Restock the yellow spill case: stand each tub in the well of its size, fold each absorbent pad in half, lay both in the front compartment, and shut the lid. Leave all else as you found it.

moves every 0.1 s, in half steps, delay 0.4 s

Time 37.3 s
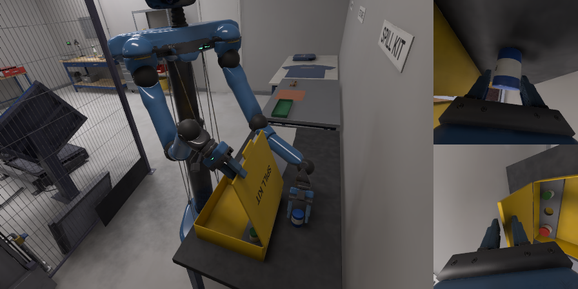C533 R510621382568567470439574528027e439634452 L568701398471571435591500459051e541632498

hold
R504498500500502500509 L505478511500498500500
R508496498498502501511 L513458525500494500500
R516494495499500503500 L527448549500490500500
R523492491502500503514 L537446573500486500500
R529490490503500505500 L541450587500480500500
R532492487501500506500 L539458591498478501500
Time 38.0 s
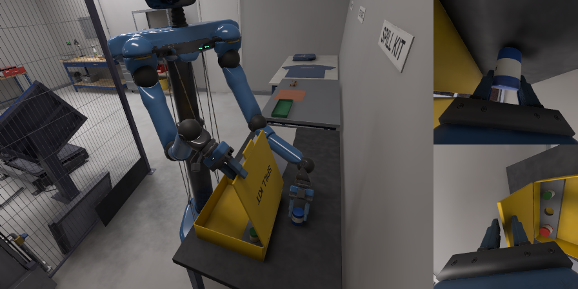C533 R511621382567567469439574528027e440633452 L569697401472571435592500461050e539635502

R535492484501500506500 L534460594498478501500
R538492482503500505507 L528460596500478500500
R544494480504500507500 L517460597500474500500
R549498477503500510500 L504460596500470500500
R555500476503500510500 L486460588500468500500
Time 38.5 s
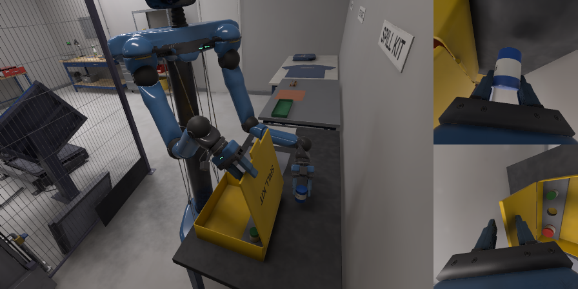C533 R519619378564571471435570529041e446627447 L579684424485571431598500478050e531645521

R559502474503500510500 L469460575500466500500
R561506473503500510500 L452464552500464500500
R556508473503500510503 L440468529498464501500
R551512476505500509500 L431472502498466501500
R545512477502502508500 L426476479497466499500
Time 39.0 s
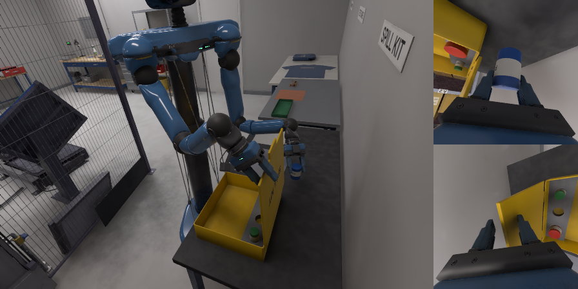C533 R533619372558578474429563532048e457615440 L577673449505571430600500507050e514650539

R534510482501502506500 L426486459497464499500
R524508490502500503500 L428494443498466501500
R515506493501500502500 L434502430498466501500
R507504496 L440512420498466501500
L446522416500468500500
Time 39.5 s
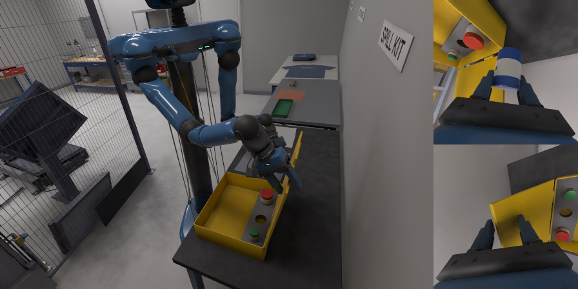C533 R547622366551583477424556534051e467600436 L559666448529570435592499540050e505649553

R499500498 L451530415500472500500
L454536416501472502500
L457540418499474503500
L466540429499478503500
L474540441501482502500
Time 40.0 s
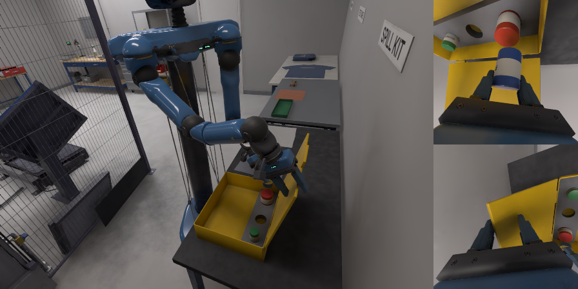C533 R549623365550584477424555534051e468597435 L543671426548570446575499566050e511650535

L481538453501486502500
L487538463501490502500
L493536476501492502500
L496532486
L499520491498498501500
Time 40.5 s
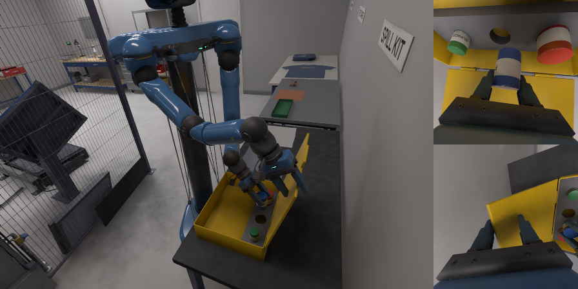C533 R549623365550584477424555534051e468597435 L535682407557570458560499580050e508645512

L501508497
hold
hold
hold
hold
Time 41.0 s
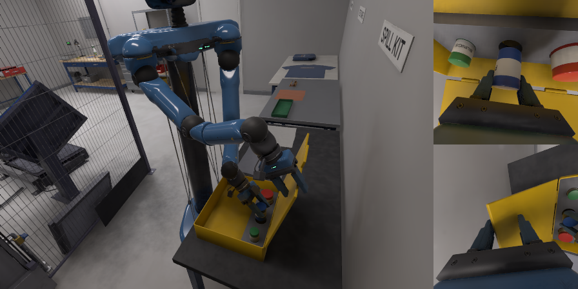C533 R549623365550584477424555534051e468597435 L534690403558571460556500583050e507642506

hold
L500500500
L500504500
L500508500
L500510500
L500510500
L498510501
L498510501
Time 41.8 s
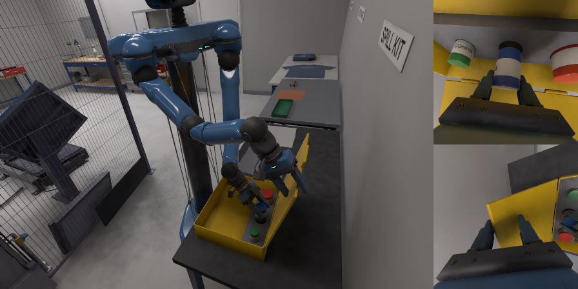C533 R549623365550584477424555534051e468597435 L534691403558571460557500582050e507642506

L498510501
L500510500
L500510500
L499508503
L499510503
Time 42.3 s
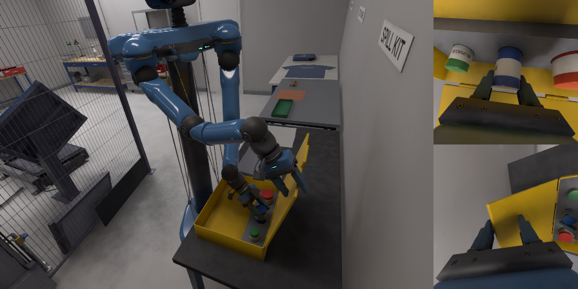C533 R549623365550584477424555534051e468597435 L534694403558571460557500582050e507642505

L498510501
L500508500
L500508500
L500510500
L498510501
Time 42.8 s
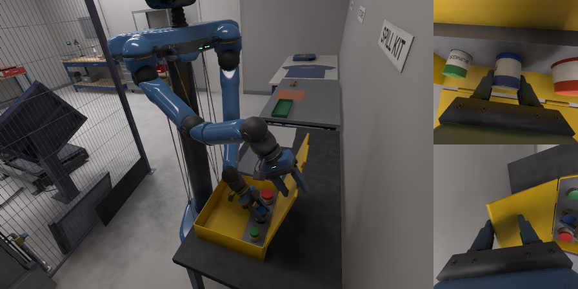C533 R549623365550584477424555534051e468597435 L534697403558571460557500583050e507642505

L498508501
L498504501
hold
L500500500
hold
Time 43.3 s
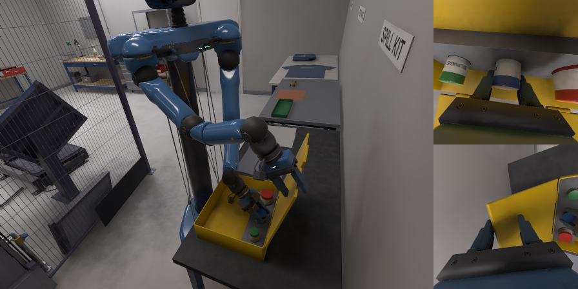C533 R549623365550584477424555534051e468597435 L534700403558571460557500582050e507642504

hold
hold
hold
hold
L500500500500500500514
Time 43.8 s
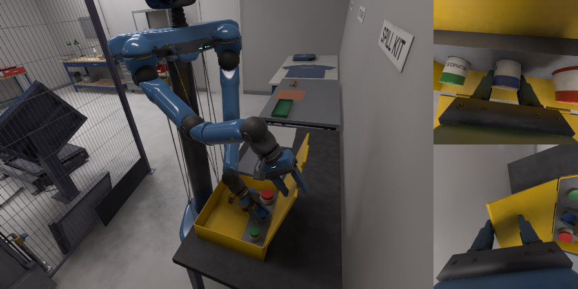C533 R549623365550584477424555534051e468597435 L534700403558571460557500582050e507642504

hold
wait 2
R500498500500500500506
R503484501 L495482503
R508464498500500500511 L490458506
R508458498 L485432509
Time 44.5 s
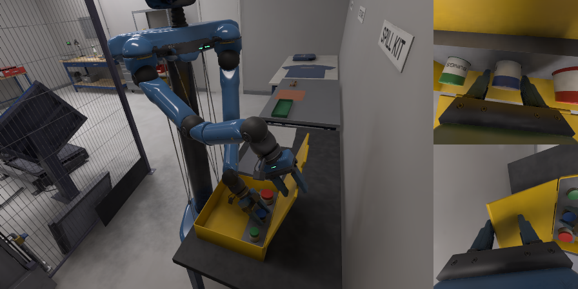C533 R549623365550584477424555534051e468597435 L534700403558571460557500582064e507642504

R503462498 L479412512
R482472501 L477418512503506498500
R454484505 L478442511507514496500
R426494505 L486470508510522494500
R408496502 L490486503512528493497
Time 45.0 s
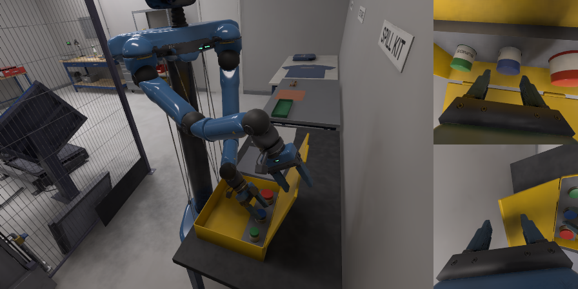C533 R550615364550584477424555534062e470592434 L531686405558571460557500582064e506643508

R398504494 L494494501514532492500
R397516485 L494496501514532492500
R401526476 L496496500512532493500
R402530470 L496496500512532493500
R405534471 L495498503515532493500
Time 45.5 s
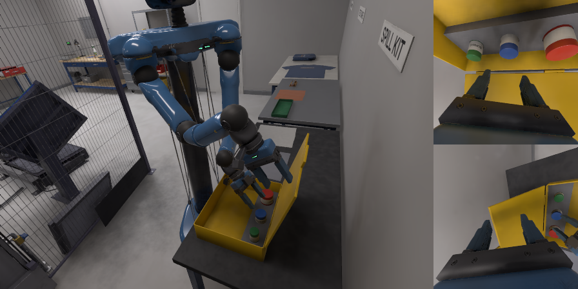C533 R530613364550583477424555534062e460605433 L527678406552572454573489567064e507645512

R405540478 L494498501515532493497
R411548493 L494498501512532493500
R418556508501504502497 L493498504512532493500
R435554521504514502500 L494498506514532492500
R451550527506524506500 L494498506514530492500
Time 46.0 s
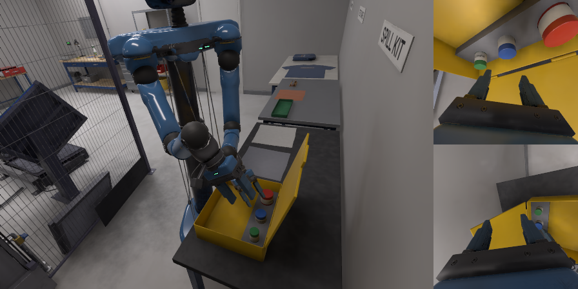C533 R504622357550583477424555534062e444615432 L526677407542575449589477540058e508646515

R460550534510530508500 L493500504512530493500
R467552541510532508496 L495500503512532493497
R471556548510534508500 L495500503514532492500
R472558554510534508500 L493500504515532493500
R474560558509532506500 L494500506515532493500
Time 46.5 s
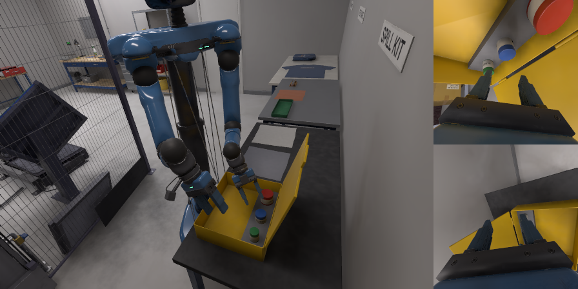C533 R486636362543586474429551549059e435628441 L524677408532579447594467508058e509646517

R475562562509532506496 L494500506512532493500
R477562566510532508500 L492500507512532493500
R477562566510532508500 L494500506514530492497
R478562565509532506500 L496500505514530492500
R476564564510532505496 L494502506514532492500
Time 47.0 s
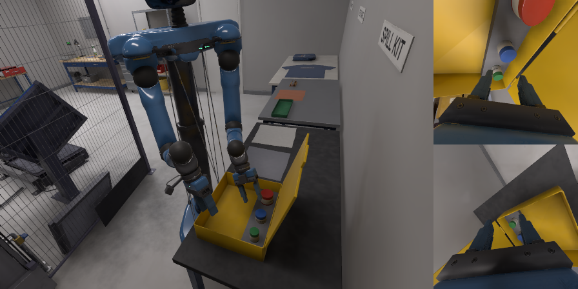C533 R479653377528591470445541573051e432639458 L522677409522583449589461475055e510646516

R476562564511532507500 L492502507514532492500
R477560563510532508500 L494500506513532494500
R481550554506526506500 L494500506513532494500
R487536541505518504500 L494502506514532492497
R493518523504510502500 L495502508514532492500
